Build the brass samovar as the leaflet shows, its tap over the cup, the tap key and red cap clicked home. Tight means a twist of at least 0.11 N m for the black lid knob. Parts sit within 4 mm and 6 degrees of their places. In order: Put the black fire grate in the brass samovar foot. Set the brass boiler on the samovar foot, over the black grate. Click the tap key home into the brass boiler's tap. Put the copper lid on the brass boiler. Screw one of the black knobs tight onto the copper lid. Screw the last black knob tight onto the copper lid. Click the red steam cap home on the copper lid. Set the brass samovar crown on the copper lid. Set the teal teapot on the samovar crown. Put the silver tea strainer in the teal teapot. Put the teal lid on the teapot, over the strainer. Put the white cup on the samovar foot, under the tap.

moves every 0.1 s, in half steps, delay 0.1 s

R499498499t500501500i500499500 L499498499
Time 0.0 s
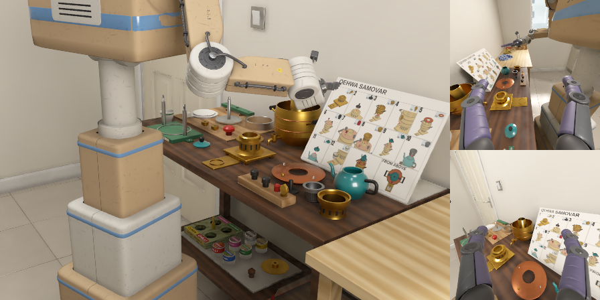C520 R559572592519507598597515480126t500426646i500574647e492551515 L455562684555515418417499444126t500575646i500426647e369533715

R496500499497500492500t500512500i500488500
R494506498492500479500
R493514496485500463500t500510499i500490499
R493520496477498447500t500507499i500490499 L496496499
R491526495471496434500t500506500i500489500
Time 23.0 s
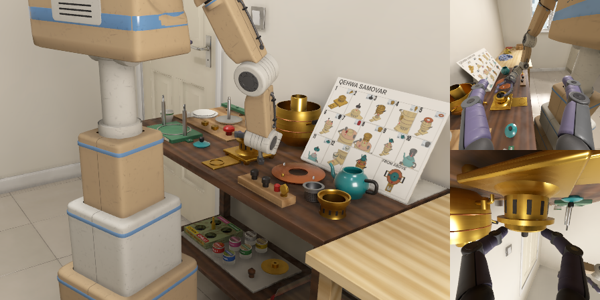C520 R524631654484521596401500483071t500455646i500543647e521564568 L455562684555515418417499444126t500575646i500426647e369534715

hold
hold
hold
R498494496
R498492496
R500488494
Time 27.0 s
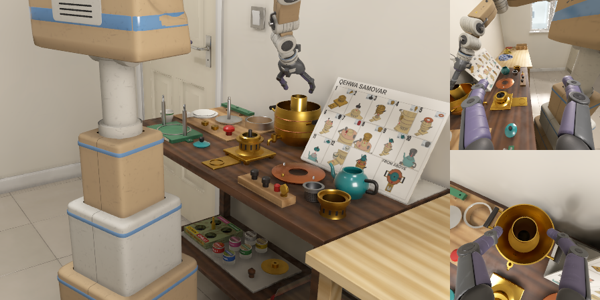C520 R567602691532579553586500448078t500453646i500547647e543510610 L455562684555515418417499444126t500575646i500426647e368534715

hold
R498496496
hold
R500498497
R500508500
R501520501
R503528503
R503530505
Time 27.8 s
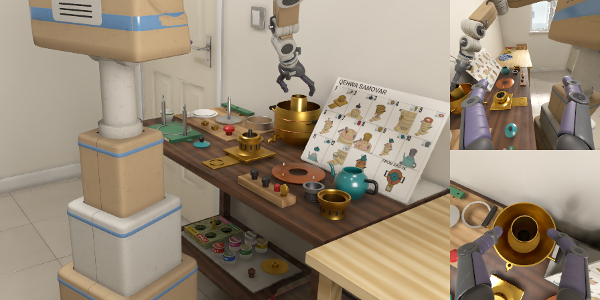C520 R567605692532579553586500448078t500453646i500547647e542512611 L455562684555515418417499444126t500575646i500426647e368534715

R502530504
R503524503
R501516501
R501510499
R500504500
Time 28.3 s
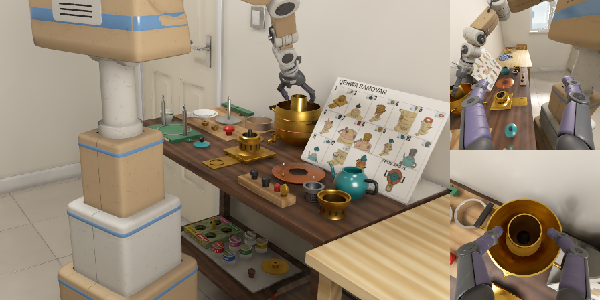C520 R568612693532579553586500448078t500453646i500547647e538519613 L455562684555515418417499444126t500575646i500426647e368534715

hold
hold
hold
Rt500506500i500495500
hold
Ri500495500
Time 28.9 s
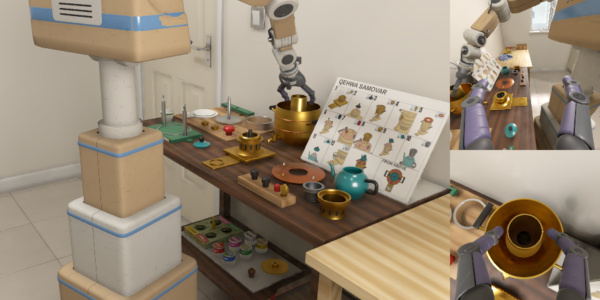C520 R568612694532579553586500448070t500457646i500544647e537520614 L455562684555515418417499444126t500575646i500426647e368534715

R498496496t500504500i500495500
Rt500504500i500495500
Rt500505500i500495500
Rt500505500i500495500
Rt500505500i500495500
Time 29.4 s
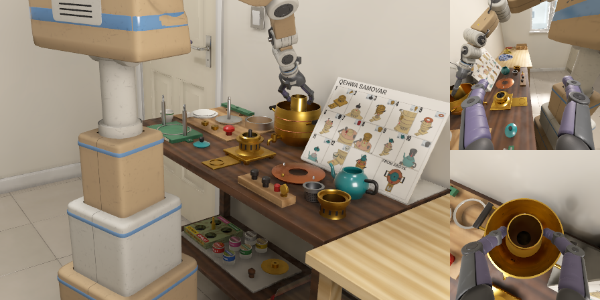C520 R568612694532579553586500448058t500463646i500537647e537520614 L455562684555515418417499444126t500575646i500426647e368534715

Rt500500499i500495500
Rt500501500i500499500
Rt500512498i500483497
Rt500525494i500467490
Rt500534488i500455480
hold
Rt500533488i500454480
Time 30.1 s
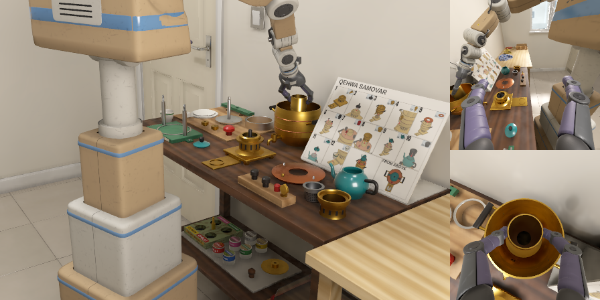C520 R568612694532579553586500449051t500466646i500534646e537520614 L455562684555515418417499444126t500575646i500426647e368534715

hold
hold
R497480495
R494462492
R482442490
R465428479
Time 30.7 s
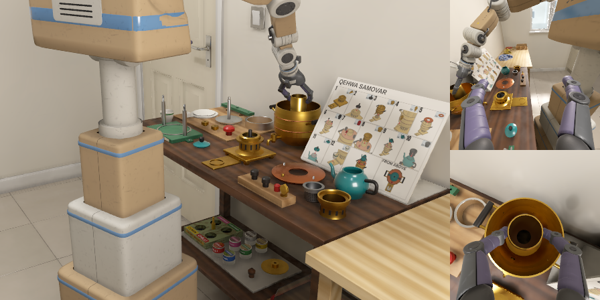C520 R568609693532579552586500448051t500466646i500534646e540515612 L456562684555515418417499444126t500575646i500426647e368534715

R440420465
R427422456
R421432451
R419440444
R421444438
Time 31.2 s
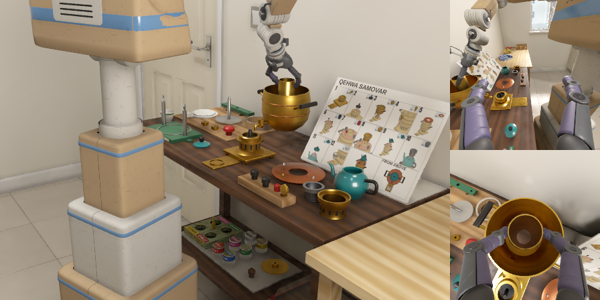C520 R554594685532579553586500448051t500466646i500534646e547503606 L455562684555515418417499444126t500575646i500426647e368534715

R423450434
R425460428
R426468426
R433480427
R438488434
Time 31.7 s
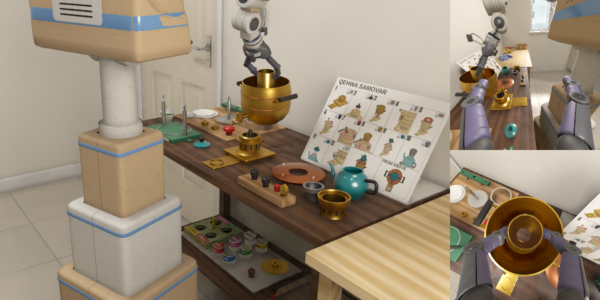C520 R532584666532579553586500449051t500466646i500534646e547496605 L455562684555515418417499444126t500575646i500426647e368534715

R450504445e474502538
R465516461e478518528
R480520477e488524516
R491518489e496520504
R497508495e500508500
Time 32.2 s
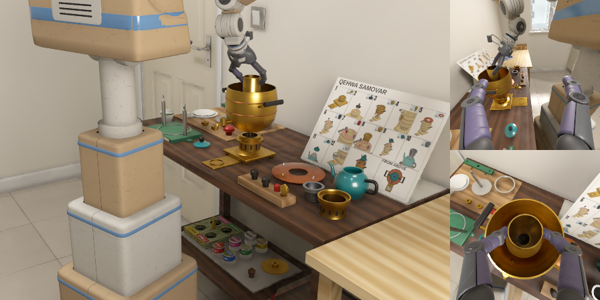C520 R523588656532579553586500448051t500466646i500534646e543500611 L455562684555515418417499444126t500575646i500426647e368534715

Re503502497
Re503496497
hold
R497492497
hold
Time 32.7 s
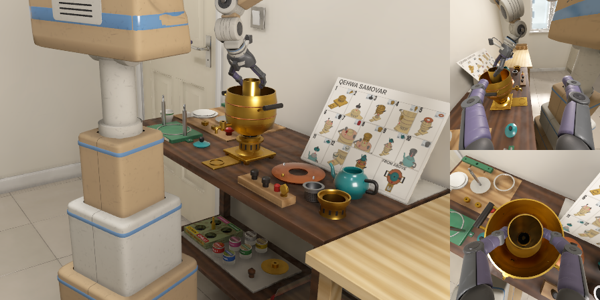C520 R523590656532579553586500448051t500466646i500534646e543501611 L455562684555515418417499444126t500575646i500426647e368533715

hold
hold
hold
hold
hold
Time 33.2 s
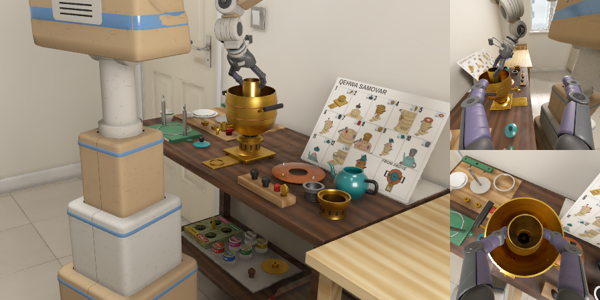C520 R523590656532579553586500448051t500466646i500534646e543501611 L455562684555515418417499444126t500575646i500426647e368533715

hold
R496492496
R496496496500496500500
R497500495
R498502496
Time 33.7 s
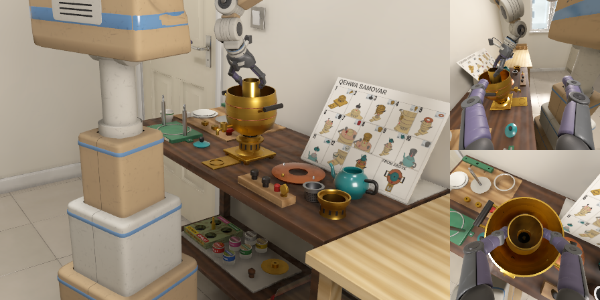C520 R523590656531579553586500450051t500466646i500534646e544501610 L455562684555515418417499444126t500575646i500426647e368533715

R497502495
R496502496e503504497
R497502497e502506494
R497502497e504506496
R498502496e505504494
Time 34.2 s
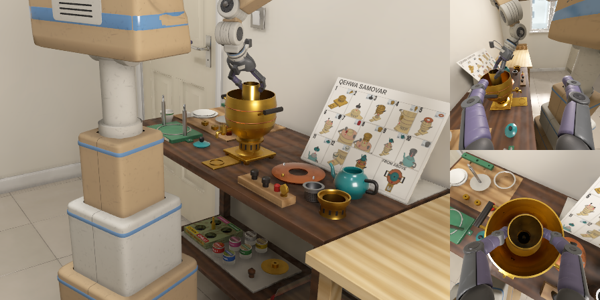C520 R523593656531579553587499450051t500466646i500534646e545504609 L455562684555515418417499444126t500575646i500426647e368534715

R497504495e502506494
R497504495e504508493
R496504496
R497500497
hold
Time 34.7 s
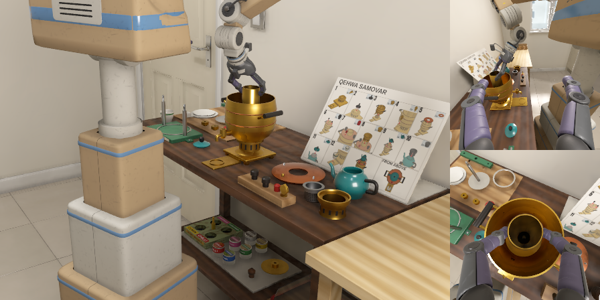C520 R523596656531579553587500450051t500466645i500534646e545506608 L455562684555515418417499444126t500575646i500426647e368534715

R496490496
hold
R497492497
hold
hold
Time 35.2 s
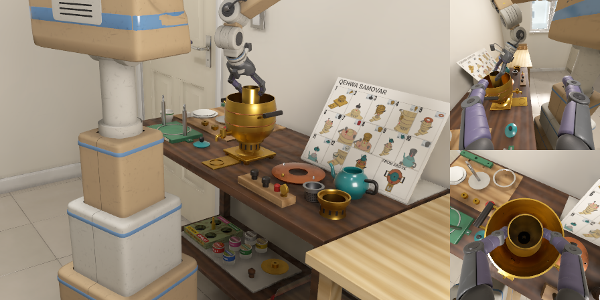C520 R523596656531579553587500450051t500466645i500534646e545506608 L455562684555515418417499444126t500575646i500426647e368534715

hold
R498498496t500522494i500468489
Rt500505499i500492499
R498496496t500499500i500501500
Rt500497500i500503500
Rt500494500i500506500
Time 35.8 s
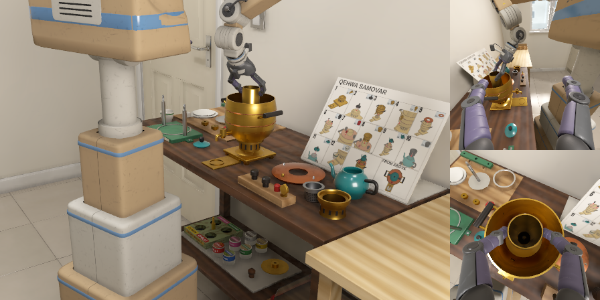C520 R523596656531579553587500450056t500464646i500536647e545506608 L455562684555515418417499444126t500575646i500426647e368534715

R498496496t500491500i500509500
Rt500494500i500507500
Ri500503500
hold
R497494497
R497490495
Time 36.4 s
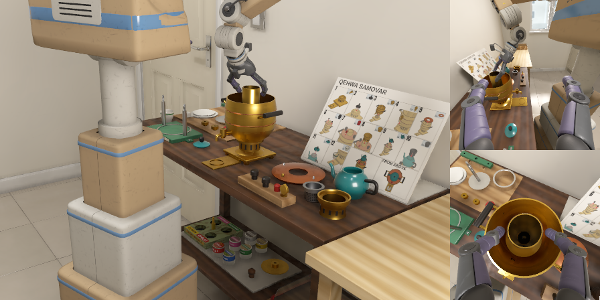C520 R523596656531579553587500450071t500456646i500543647e545506608 L455562684555515418417499444126t500575646i500426647e368533715

R497484495
R495478493
R494470492
R495464490
R494462489
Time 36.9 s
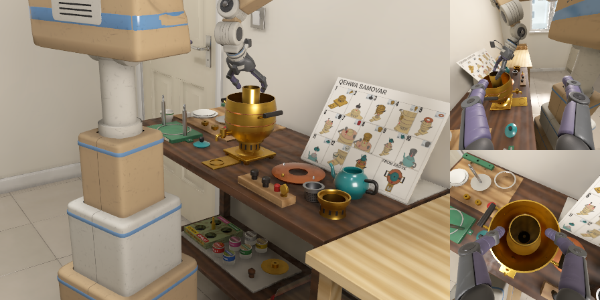C520 R522591654531579553587500450071t500456646i500543647e544502610 L455562684555515418417499444126t500575646i500426647e368533715

R495468490
R497480495
hold
hold
R512494489t500503500i500498500 L488496508
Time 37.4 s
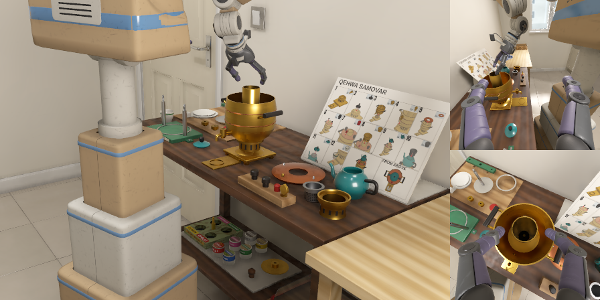C520 R522586654531579553587500450071t500456646i500543647e543498611 L455562684555515418417499444126t500575646i500426647e368533715

R530490481499498501500t500512500i500488500 L473494524
R552486471496496502500t500512500 L456492541
R571482462495494503500t500512500i500488500 L446492551
R587478457493492505500t500501500i500498500 L444492554e501442523
R597472455492492506500t500508498i500487497 L444490554e508436524
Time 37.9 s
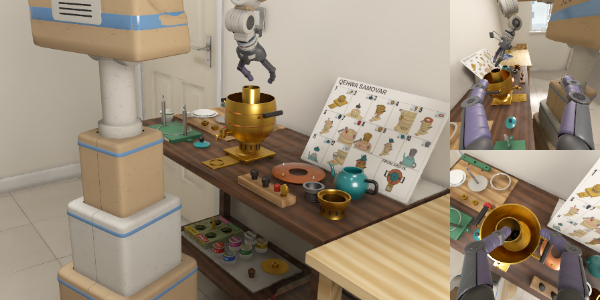C520 R534583647528581551588499452045t500470646i500531647e556497582 L446561694555514418417499444126t500575646i500426647e366525718

R598472453490490505500t500504500i500495500 L452492545e515446519
R595474453490490505500i500496500 L462494533
R588478458493492505500t500507499i500489498 L478494518
R574480465495494503500t500518494i500473490
R559484470494496500500t500499501i500502501
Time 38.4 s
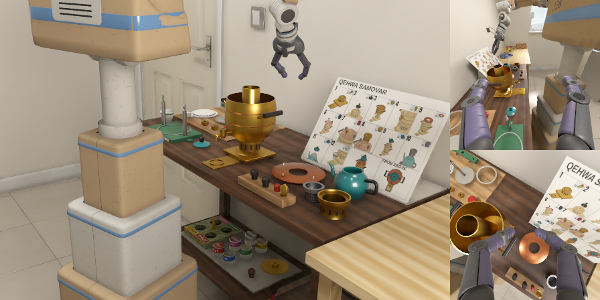C520 R558578636521586547591501459025t500478645i500520645e557496553 L437560704555515418417499444126t500575646i500426647e367516721

R541488478496498502500
R522492487497498500500
hold
Rt500499500
R499498499
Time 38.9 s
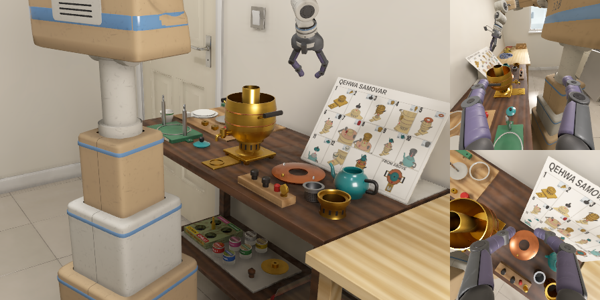C520 R566576632519587545592500461033t500475646i500524647e556496549 L437560704555515418417499444126t500575646i500426647e368516721

hold
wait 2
L497496495
L495496493
R497498500
hold
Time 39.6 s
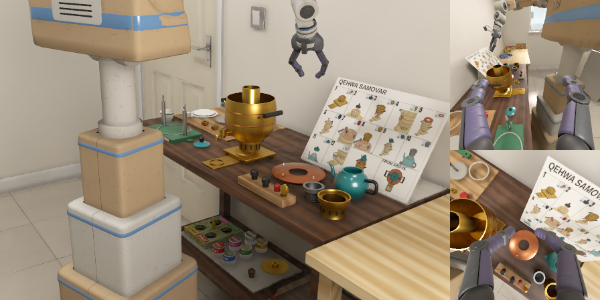C520 R566576632519587545592500461034t500475646i500525647e556496549 L437560703555515418417499444126t500575646i500426647e367516721

hold
R499496499
B499501494
B498504483
B496509468
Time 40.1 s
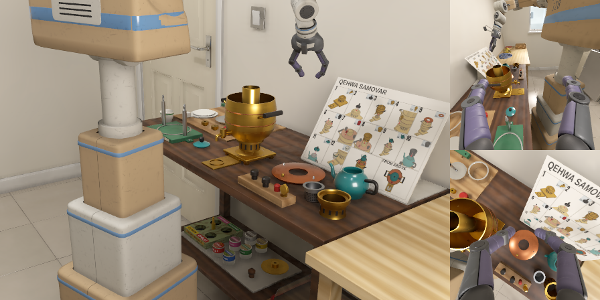C520 R566576631520587545592500460034t500475646i500525647e555496549 L438560703554515417416499445126t500575646i500426647e367517721

L496496496 B495513454
B494515443
B493517434
B491519427
B491521422
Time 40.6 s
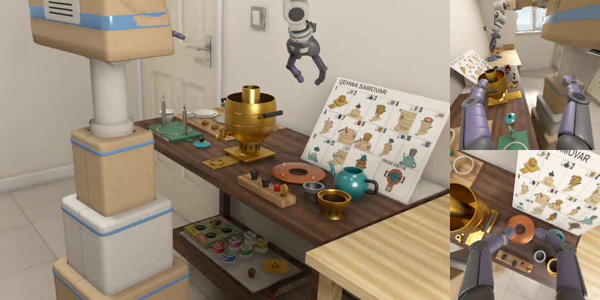C520 R560576603529587539581500441034t500475646i500525647e531496524 L450560701535515407406499465126t500575646i500426647e386516734

B492521423
B492519428
B492517434
B493515442
B495512454
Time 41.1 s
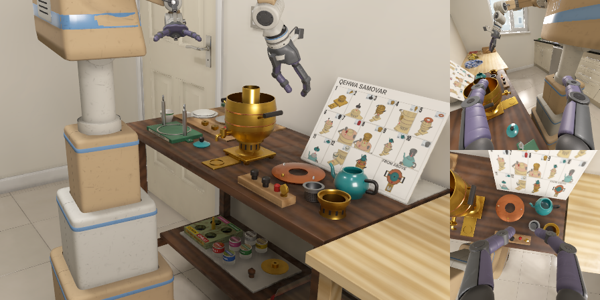C520 R545576572538587531563500423034t500475646i500525647e498496503 L463560695510515402401499489126t500575646i500426647e410516743

B497509468
B498505483
hold
hold
B500500500
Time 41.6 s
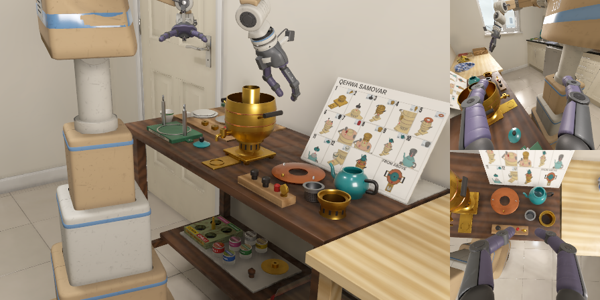C520 R540576566540587529559500419034t500475646i500525647e489496500 L466560693504515401400499495126t500575646i500426647e416516744

R497500497 L497500497
R497508500e501520501 L496508499e508510497
R497518500e501538501 L496518499e508522497
R497532500e500552500 L497530497e508534497
R497538500e501554501 L497538497e510538495
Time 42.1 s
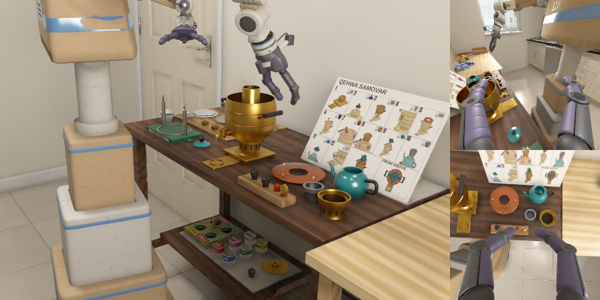C520 R540579566540587529558500419034t500475646i500525647e488500499 L466563693504515401400499495126t500575646i500426647e416519744

R499548499e501558501 L496548499e512542492
R497544500e501554501 L496546499e510542495
R497538500e501548501 L499538499e507540498
R496540499e501550501 L497540497e507542498
R497538500e501550501 L496538499e507540498
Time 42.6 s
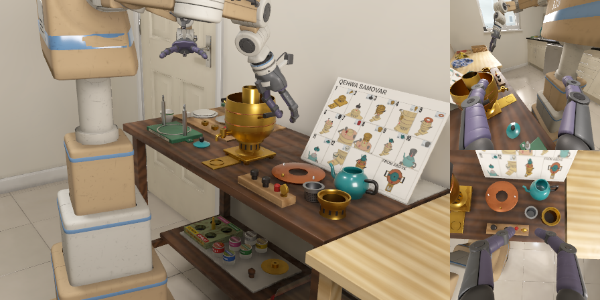C520 R540591566540587529558500419034t500475646i500525647e488514499 L466575693504515401400499495126t500575646i500426647e417530743

R497536500e503546503 L496536499e505538497
R497536500e503546503 L497536500e506538500
R497536500e503548503 L499538499e507540498
R497542500e503550503 L497540497e507544498
R497540500e503550503 L497540497e504544498
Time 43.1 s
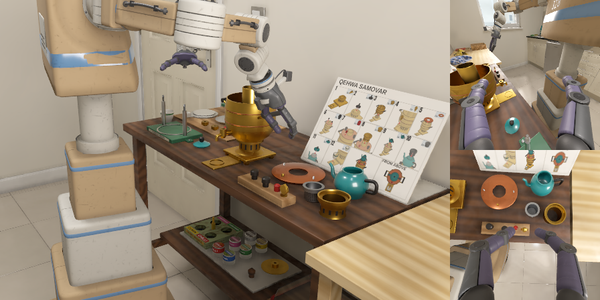C520 R540603566540587529558500419034t500475646i500525647e488529499 L466587693504515401400499495126t500575646i500426647e418543743

R497540500e503550503 L496540499e504542498
R497536500e503548503 L496536499e506540500
R499536499e503548503 L497536497e507542498
R499540499e503550503 L497540497e507542498
R497540500e503548503 L497540497e506542500
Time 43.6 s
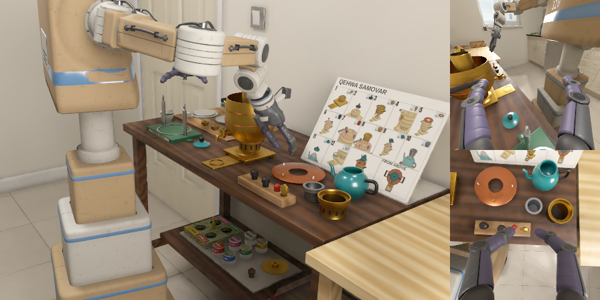C520 R540614566540587529558500419034t500475646i500525647e488541498 L466598693504515401400499495126t500575646i500426647e418554744

R497538500e503548503 L497538497e506540500
R499532501e503544503 L496534499e506538500
R497536500e503546503 L496534499e506538500
R497536500e503546503 L497534500e506540500
R497534500e503550503 L499532499e503542500
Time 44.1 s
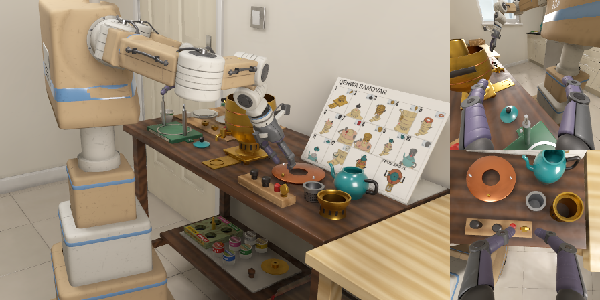C520 R540624566540587529558500419034t500475646i500525647e488551498 L466608693504515401400499495126t500575646i500426647e418563744

R499524499e503548503 L497526497e500540503
R499514499e503534503 L497516497e501526501
Re503516503 L496504499
hold
hold
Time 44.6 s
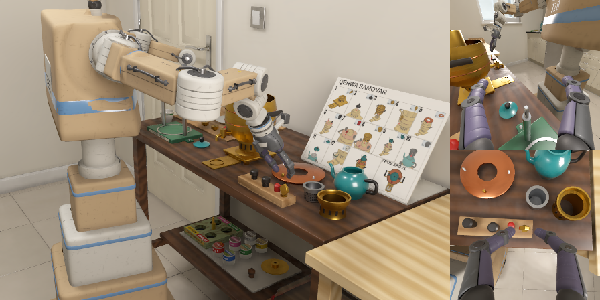C520 R540628566540587529558500419034t500475646i500525647e488560498 L466613693505515401400499495126t500575646i500426647e417571745

hold
hold
R497490500
R499486501
R499494501
R499508501
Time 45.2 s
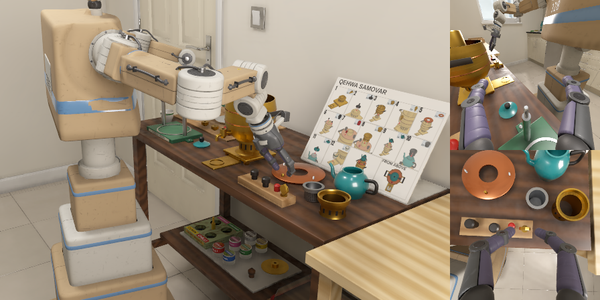C520 R540627566540587529558500419034t500475646i500525647e488560498 L466613693504515401400499495126t500575646i500426647e417571745

hold
hold
R497498500
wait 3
R501510501
R503522503
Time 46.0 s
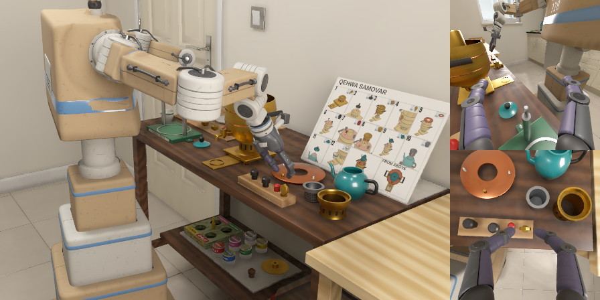C520 R540629566540587529558500419034t500475646i500525647e488561499 L466613693504515401400499495126t500575646i500426647e417571745

R503530503499502501500
R503532503
R503530503
R503526503
R501518501
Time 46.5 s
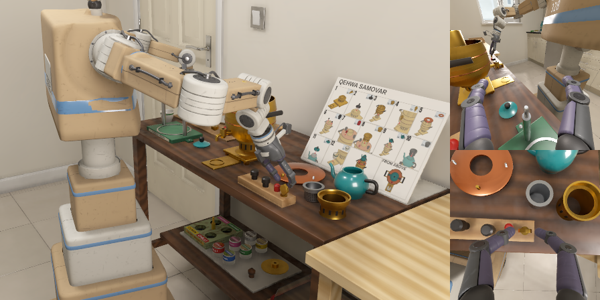C520 R542637567539588528558500418034t500475646i500525647e489564501 L466613693504515401400499495126t500575646i500426647e417571745

R499510501
hold
R499500499
hold
hold
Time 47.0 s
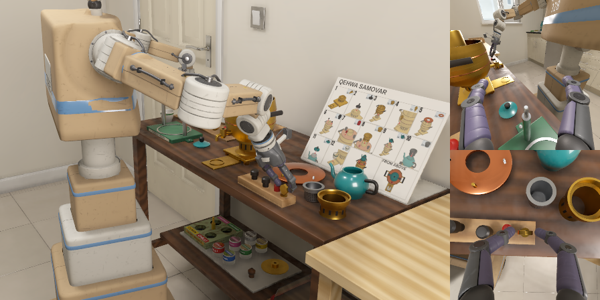C520 R542640567539588528558500418034t500475646i500525647e489565501 L466613693504515401400499495126t500575646i500426647e417571745

Rt500505500i500495500
hold
Rt500505500i500495500
Rt500505500i500495500
Rt500505500i500495500
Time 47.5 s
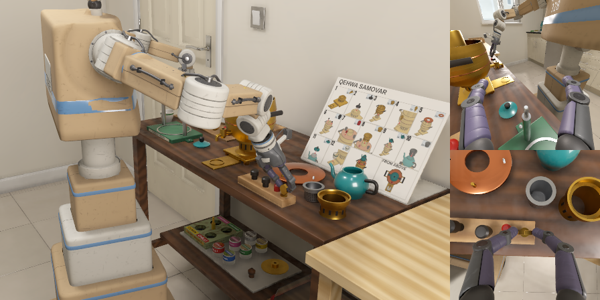C520 R542640567539588528558500418023t500480646i500520647e489565501 L466613693504515401400499495126t500575646i500426647e417571745

Rt500501500i500499500
Rt500506497i500490496
R497498500t500512495i500481492
Rt500516493i500475489
Ri500477490
Rt500516494i500477490
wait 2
R499488499 L509490492504500501500t500488500i500512500
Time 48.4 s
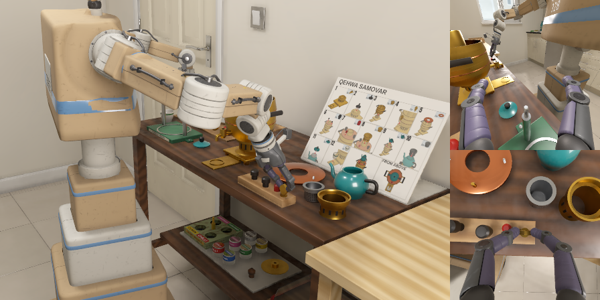C520 R542639567539588528558500418017t500483646i500517646e489565501 L466613693504515401400499495126t500575646i500426647e417571745

R499480499 L523480486509498502500e500498500
R500470500 L540470476514496502500t500489500i500511500e497496503
R497464503 L552462471519494503500t500493499i500510499e501486501
R495454509 L566452465526490504500t500494500i500511500e517478499
R493446520 L576446460530488505500t500495500i500511500e533470490
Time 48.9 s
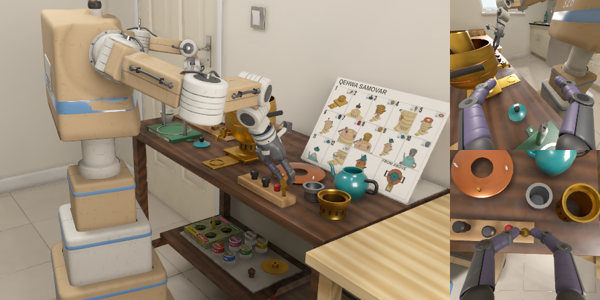C520 R542632568540588528558500418017t500483646i500517646e490562501 L478606687507529404400497492097t500558646i500445647e418568745

R485446550 L578442457534486507500t500494500i500505500
R476454578 L575442457534486507500t500493500i500505500
R468462600500500500500e561486581 L577440456534486507500i500501500e563432465
R464468604e562466590 L575442455534486507500t500496501i500514500
R458468604e557450604 L575442449536486505500t500499500i500502500
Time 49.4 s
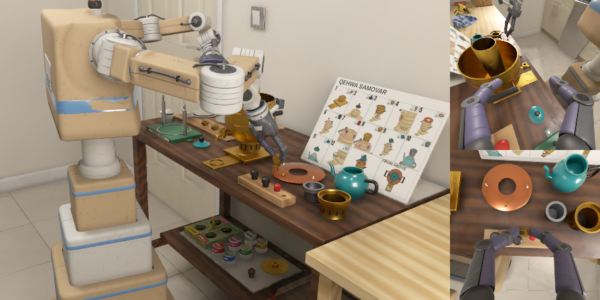C520 R536622587540587528558500418017t500483646i500517646e502558516 L499592676515557419402495479080t500550646i500454647e432554737

R452468602e548440612 L575446446536486505500t500498500
R448470598e536432613 L569456446531486504500e564414407
R443470594e521424615 L564466450527488503500e555422399
R437466594e507418619 L556478456520490502500
R433466593e490414622 L545490462516492501500
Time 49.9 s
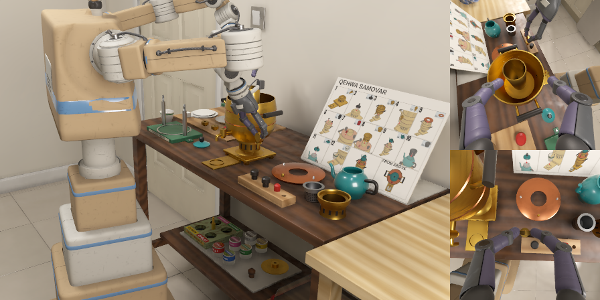C520 R524614613540587528558500418017t500483646i500517646e510539545 L517583663519576438405498468078t500548646i500454647e448534713

R430468590e473412621 L527504473510494501500
R428466583e458418613 L510512485
R428466578e453438600 L502512494501500499500
R429470571e453454586
R439482556e456468571
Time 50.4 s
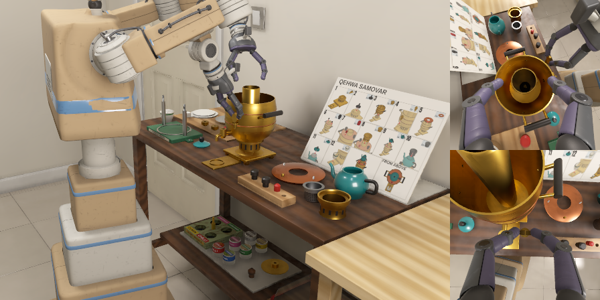C520 R507607634540587528557500418017t500483646i500517646e500520574 L522585659520579442406500466078t500548646i500454647e452533704

R451496542503500500500e466484556
R472510523
R486518509
R496512502
R497504497
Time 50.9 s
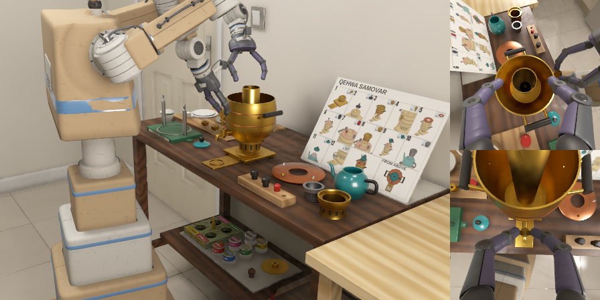C520 R500609640540587528557500418017t500483646i500517646e495519583 L522585659521579442406500466078t500548646i500454647e452533704

R497498497
hold
hold
hold
L496510496
L497524495
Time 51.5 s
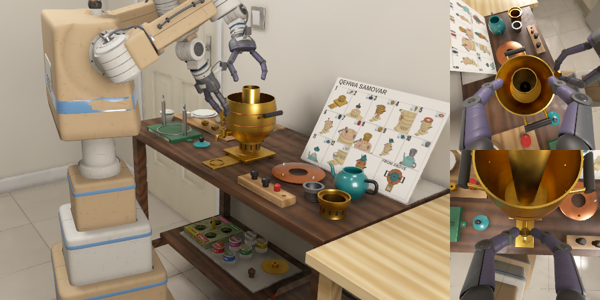C520 R500609640540587529557500418017t500483646i500517646e495519583 L522585659521579442406500466078t500548646i500454647e452533705

L498532493500498500500
L500534494
L498532493
L497526492
L498518493
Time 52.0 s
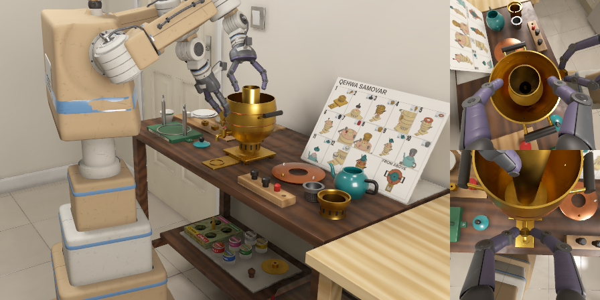C520 R500609640540587529557501418017t500483646i500517646e495519583 L523594658521579442406500466078t500548646i500454647e453539706

L497510495
L496504496
hold
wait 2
Lt500496500i500505500
hold
